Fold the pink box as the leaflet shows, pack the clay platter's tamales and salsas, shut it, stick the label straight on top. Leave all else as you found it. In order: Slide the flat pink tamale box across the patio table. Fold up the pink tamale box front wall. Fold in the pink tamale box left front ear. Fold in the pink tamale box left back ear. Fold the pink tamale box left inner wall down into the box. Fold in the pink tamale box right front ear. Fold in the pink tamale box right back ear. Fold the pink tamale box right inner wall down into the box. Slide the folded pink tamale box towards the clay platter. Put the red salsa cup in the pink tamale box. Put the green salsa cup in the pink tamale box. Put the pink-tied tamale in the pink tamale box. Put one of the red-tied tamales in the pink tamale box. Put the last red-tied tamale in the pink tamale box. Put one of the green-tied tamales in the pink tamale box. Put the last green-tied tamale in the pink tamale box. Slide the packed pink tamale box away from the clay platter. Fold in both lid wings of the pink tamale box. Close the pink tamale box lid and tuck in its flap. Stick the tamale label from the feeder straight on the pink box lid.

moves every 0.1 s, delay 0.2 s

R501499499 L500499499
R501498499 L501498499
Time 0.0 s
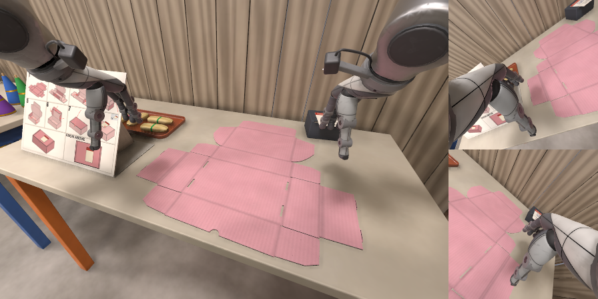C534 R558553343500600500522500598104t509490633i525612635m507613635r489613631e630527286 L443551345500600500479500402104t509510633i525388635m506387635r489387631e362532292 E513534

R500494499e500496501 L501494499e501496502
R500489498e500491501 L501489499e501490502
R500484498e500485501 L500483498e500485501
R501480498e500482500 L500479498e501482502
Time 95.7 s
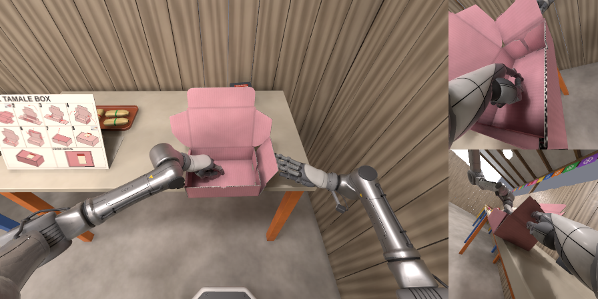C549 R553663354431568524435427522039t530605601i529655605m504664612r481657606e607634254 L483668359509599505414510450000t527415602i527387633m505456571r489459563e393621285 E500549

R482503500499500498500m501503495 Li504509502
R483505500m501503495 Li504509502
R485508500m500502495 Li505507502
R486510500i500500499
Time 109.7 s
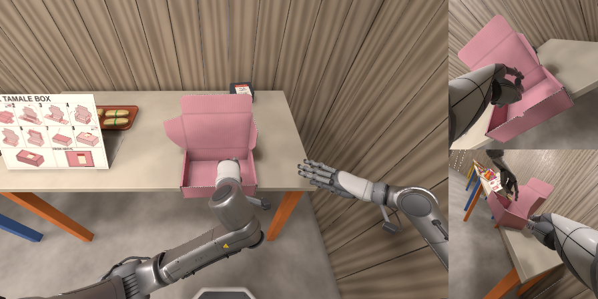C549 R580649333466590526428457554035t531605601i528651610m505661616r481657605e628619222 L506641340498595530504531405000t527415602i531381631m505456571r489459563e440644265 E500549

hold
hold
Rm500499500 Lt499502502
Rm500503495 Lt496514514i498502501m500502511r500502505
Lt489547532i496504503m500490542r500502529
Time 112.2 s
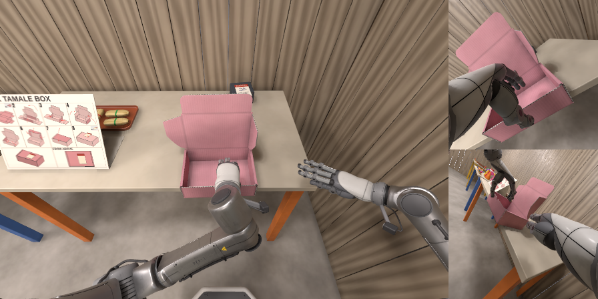C549 R580649333466590526428457554034t531605601i529652609m505660617r481657605e628619222 L505645339499595531504531405071t512492634i525405635m506405635r489404631e438645263 E500549

L499510499t501495500i500505500m500507500r500505500
L499511499t501495500i500505500m500505500r500505500
L499511499i500505500m500506500r500505500
Rm500499500 L499510499t501496500i500505500m500505500r500505500
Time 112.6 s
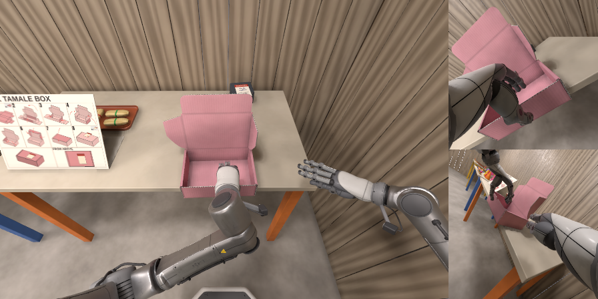C549 R580649333466590526428457554036t531605601i529652609m505662614r481657605e628619222 L505649339498595531504531405058t513486634i525412635m506412635r489411631e437645261 E500549

L499509499t501494500i500505500m500507500r500507500
Rm500504495 L499509499t501491500i500505500r500505500e496500500
L499507499t501497500i500505500m500505500r500505500
L499504500t500497500i500505500m500504500r500504500
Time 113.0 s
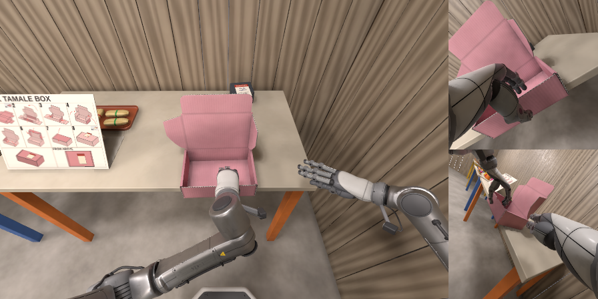C549 R580649333466590526428457554034t531605601i529652609m505659618r481657605e628619222 L505654339498595531504531405045t514480634i525418635m506419635r489418631e435646260 E500549

Lt500501500i500501500m501500500
Rm500499500 Lt500495500i500502500m500501500r500502500
Lt500500501m500501500
Rm500504495 Lt500497500i500505500m500505500r500504500
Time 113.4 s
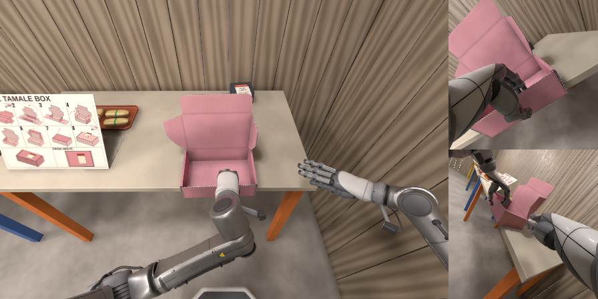C549 R580649333466590526428457554036t531605601i529652609m505662615r481657605e628619222 L505655339499595531504531405039t514477634i525422635m507421635r489422631e435645260 E500549

L499499499t501496500i500505500m500505500r500505500
Lt501495500i500505500m500505500r500505500
Lt501496500i500505500m500505500r500505500
Lt501496500i500505500m500505500r500505500
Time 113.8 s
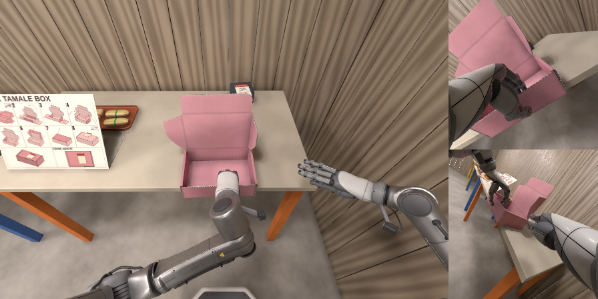C549 R580649333466590526428457554036t531605601i529652609m505662614r481657605e628619222 L505655339499595531504531405028t515472634i525428635m506428635r489428631e435645260 E500549

Rm500499500 Lt501496500i500505500m500505500r500505500
Rm500503496 Lt501496500i500505500m500505500r500505500
Lt501496500i500505500m500505500r500505500
Lt501496500i500505500m500505500r500505500
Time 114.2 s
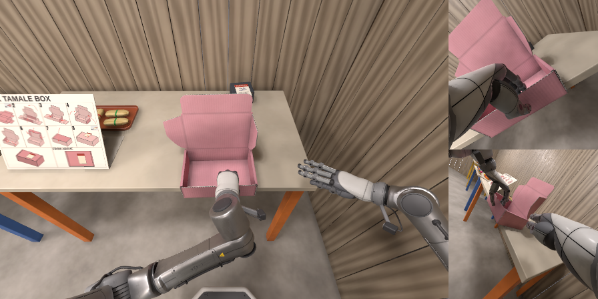C549 R580649333466590526428457554035t531605601i529652609m505660617r481657605e628619222 L505655339499595531504531405018t515468634i525434635m506433635r489433631e435645260 E500549

Lt501496500i500505500m500505500r500505500
Rm500504495 Lt501496500i500505500m500505500r500505500
Lt501496500i500506500m500505500r500505500
Lt501496500i500505500m500505500r500505500
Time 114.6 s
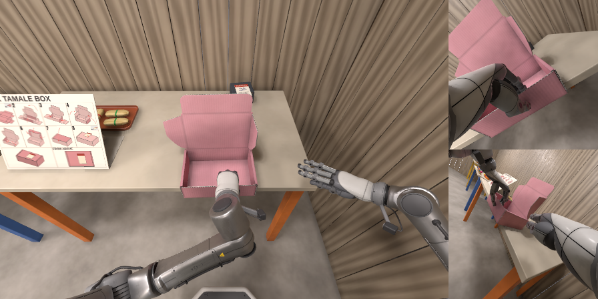C549 R580649333466590526428457554036t531605601i529652609m505662615r481657605e628619222 L505655339499595531504531405007t516463634i525440636m506440635r489439631e435645260 E500549

Lt501496501m500504500
Rm500499500 Lt500499500m500501500r500501500
Rm500503496 Lt501493498i499505498m500501499r500502499
Lt501487495i498508497m500503498r500503499
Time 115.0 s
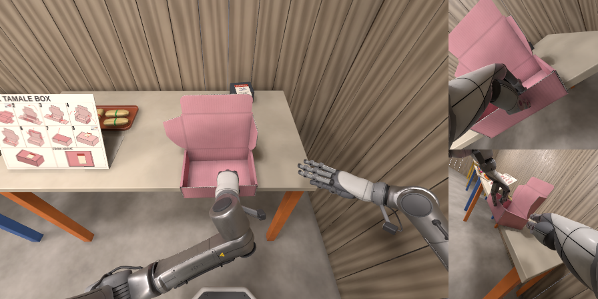C549 R580649333466590526428457554036t531605601i529652609m505662615r481657605e628619222 L505655339499595531504531405001t517461635i525444636m506443636r489443632e435645260 E500549

Lt502483493i498510495m500505497
Lt501484494i498509496r500503499
L497499503t501483494i498511496m500505498r500504498
L492498511t501483494
L489498517t501483494m499505498
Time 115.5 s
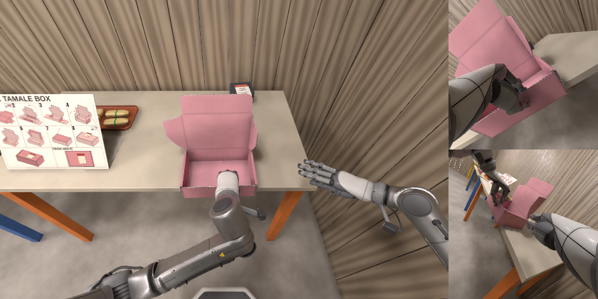C549 R580649333466590526428457554036t531605601i529652609m505662615r481657605e628619222 L505655339499595531503531405000t517459634i525445635m507444635r489443632e435645260 E500549

L488499520t501483494r500502499
L484499525t501483494e485492521
L479499533t501483494e479488528
R499499499 L474499541t501483494i498510496m500504498e479487527
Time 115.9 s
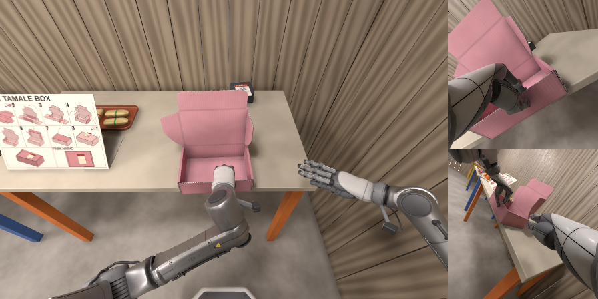C549 R580649333466590526428457554036t531605601i529652609m505662615r481657605e628619222 L501655347499595531504531405000t517460634i525445636m506445635r489444631e431644265 E500549

L474499544500501500500t501482494e483488524
L474498543t501483494e484488523
L474498543t501483494e485487522
L473499543t501482494e486487521
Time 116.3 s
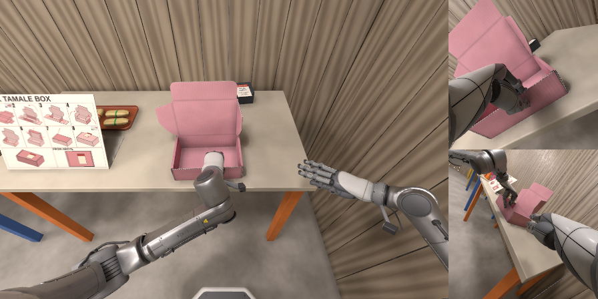C549 R580649333466590526428457554036t531605601i529652609m505662615r481657605e628619222 L491655364499595530503530405000t517460634i526446636m506445635r489444631e423639276 E500549

L473499543t501482494e487486521
L473499543t501483494e488485522
L474499543501501500500t501482494
L474499543t501482494
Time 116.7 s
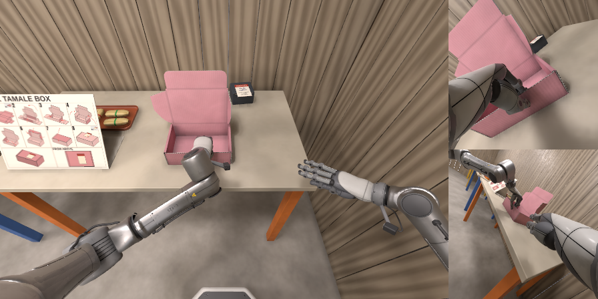C549 R580649333466590526428457554036t531605601i529652609m505662615r481657605e628619222 L481655382499595530503530405000t517460634i526446636m506445635r489443631e418632285 E500549

L474499543t502482493
L473499543t502482493
L473499543t502482493e496481523
L474499543t502483494e497479524
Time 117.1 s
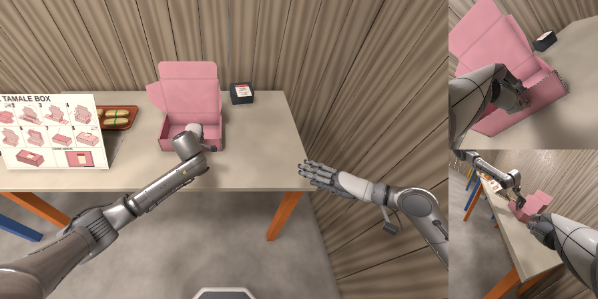C549 R580649332466590526428457554036t531605601i529652609m505662615r481657605e628619222 L470655400499595530502530405000t517460634i526445636m506445635r489443631e416626294 E500549

L474499543501501499500t502483494
L474499542t502483494
L474499542t502482494
L477498537t502482494i496510496
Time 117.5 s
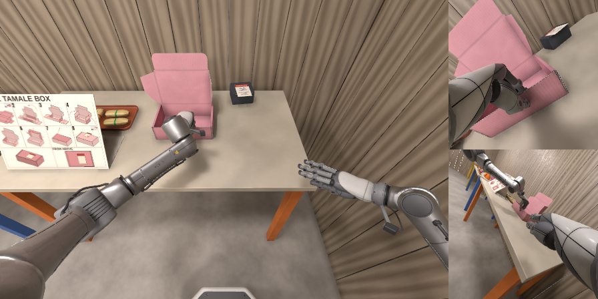C549 R580649332466590526428457554036t531605601i529652609m505662615r481657605e628619222 L460655418500595530501530405000t517460634i526446636m506445635r489443631e415617304 E500549

L482498529t502482494
L486499522t502482493
L488499518t502483493
L490499513t501491497i499506498m500502499r500501500
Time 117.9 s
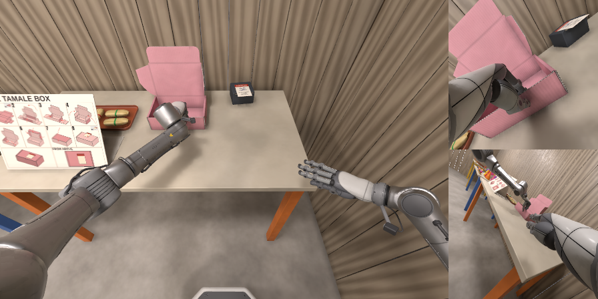C549 R580649332466590526428457554036t531605601i529652609m505662615r481657605e629619221 L451655433500595530501530405000t517459634i524445636m506445635r489444631e419609312 E500549

L495498506t500500501i501500500m500500501r500499500
Lt500501500m500499500
Li500499500r500498500
Lt500500499m500499499r500498500
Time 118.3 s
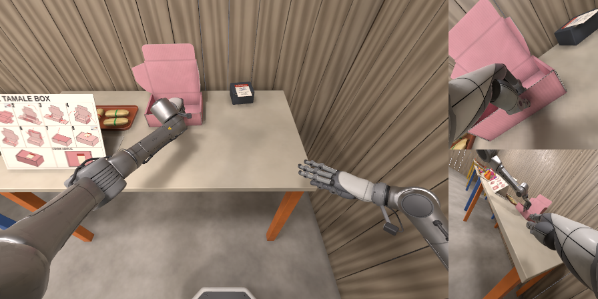C549 R580649332466590526428457554036t531605601i529652609m505662615r481657605e629619221 L448654438500595530501530405001t517461635i525444636m507444636r489443631e421607314 E500549

Lt500501500i499499500m500498500r500498500
Lt499504500i499495500m500495500r500495500
Lt499508500i500486501m500490500r500491500
Lt498510500i500488500m500488500r500491500
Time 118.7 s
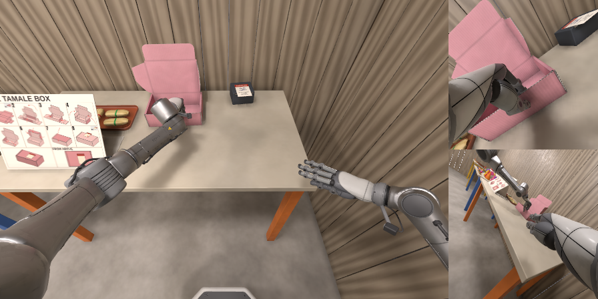C549 R580649332466590526428457554036t531605601i529652609m505662615r481657605e629619221 L448654438500595531501531405004t516462634i524442636m507442635r489441631e421607314 E500549

Lt498510499i501487499m500488500r500490500
Lt499508500m500490500r500490500
Lt499504500m500494500
Lt500501500
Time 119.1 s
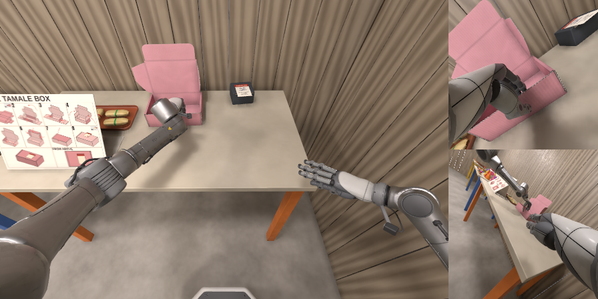C549 R580649332466590526428457554036t531605601i529652609m505662615r481657605e629619221 L448654438500595531501531405029t515473634i524428636m507428635r489429631e421607314 E500549

Lt500499500i500499500
hold
Lt500499500
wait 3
L499499499
hold
L499499499
hold
L499499499
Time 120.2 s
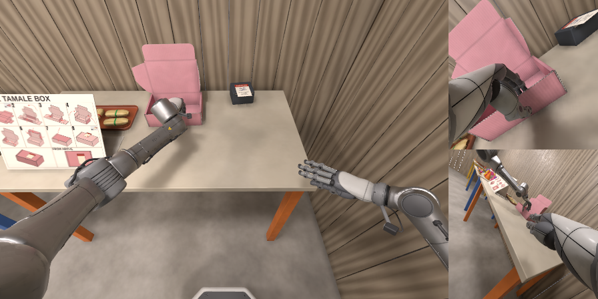C549 R580649332466590526428457554036t531605601i529652609m505662615r481657605e629619221 L448654438500595531501531405034t514475634i525424635m507424635r489424631e421607314 E500549

hold
R499498499499501500500 L499497499
R498496501499503499500 L499485498500499500500
R497494503499505499500 L499471496500498500500r500499500
R496493504499506499500 L498464492
R495492504500506499500 L496465487499500501500t500502500i500498500m500498500r500498500e479492499
R496492504500506499500 L493471474497505502500r500498500e466493492
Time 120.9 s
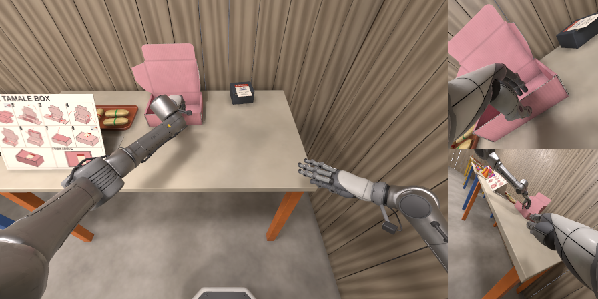C549 R580648333468591526430459559036t531605601i529652609m505662615r481657605e628619221 L448647437499595531503531405034t514475634i525424635m507424635r489423631e417606314 E500549

R496492504499506499500 L490478462495511502500r500499500e455495484
R496492504499506499500 L487486453494515502500t499504500i500496500m500496500r500497500e450494478
R496492504500506499500 L486489450493516502500t500501500i500499500m500499500r500499500
R496492504500506499500 L486490449493517502500t499504500i500496500m500496500r500496500
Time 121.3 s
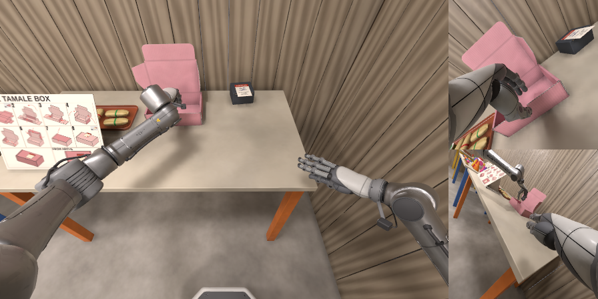C549 R579645335471592527435461565036t531605601i529652609m505662615r481657605e626622222 L445636425500596527493527404038t514477634i525422636m507422635r489421631e400604307 E500549

R496493504499507499500 L486490449493517502500t500501500i500499500m500499500r500499500
R496493504499507499500 L486491449492517502500t499504500i500496500m500496500r500496500
R496493504499506499500 L487491450492517501500t500501500i500499500m500499500r500499500
R497493504499506498500 L487490450492517501500t499504500i500496500m500496500r500496500
